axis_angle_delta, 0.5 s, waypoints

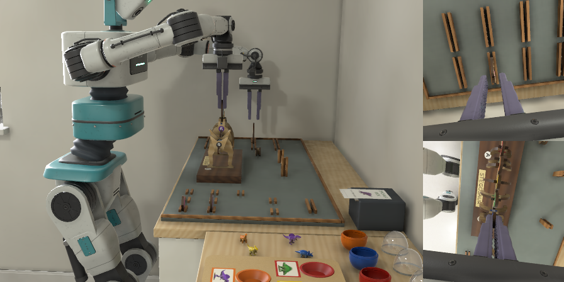R 415 43 236, 0 0 -100, 100 7 0, 5. L 495 524 123, 0 -1 -100, -100 -8 0, 24. Base. Camera 612 -1636 466, -13 97 -20, 99 14 1

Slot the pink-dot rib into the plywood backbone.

right position: 0.0 0.0 -0.2; rotation: 0.96 0.17 0.21 0.5; gripper: 0.0
left position: 0.2 0.2 -1.0; rotation: 0.72 -0.46 -0.52 0.4
base: 0.0 0.0 0.0
